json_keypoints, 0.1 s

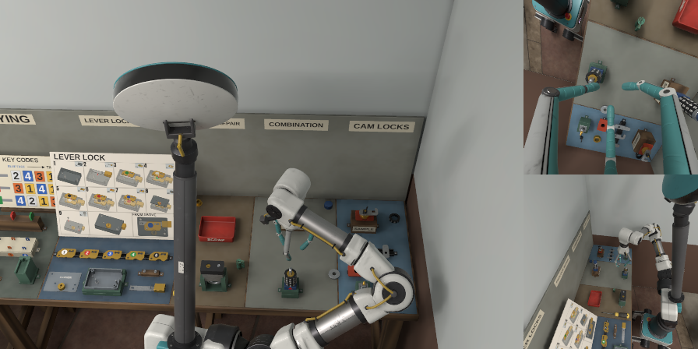R 492 -207 161, 0 0 -100, 100 -6 0, 49, tips 0 -31 200, 27 15 199, -27 15 199. Base. Camera -536 -409 1668, 64 18 -74, 23 -97 -3
{"arm": {"points": [491.5, -206.6, 280.6, 457.2, -204.4, 160.6, 525.8, -208.7, 160.6], "thumb": [0.0, -30.9, 199.5], "index": [26.7, 15.4, 199.0], "middle": [-26.6, 15.2, 199.1]}, "base": [0.0, 0.0, 0.000]}

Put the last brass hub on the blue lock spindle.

{"arm": {"points": [492.9, -203.7, 280.8, 459.6, -201.6, 160.8, 526.3, -205.8, 160.8], "thumb": [0.0, -28.5, 199.5], "index": [25.2, 14.5, 198.9], "middle": [-24.6, 14.2, 199.1]}}
